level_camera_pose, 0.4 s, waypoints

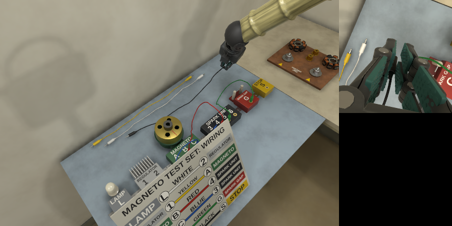R 204 683 757, 4 90 43, 75 26 -61, 11. Camera 1626, -5 81 59, 100 7 0
R551671439504590543575526439011

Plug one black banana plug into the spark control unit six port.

R553669422487599506579514440000
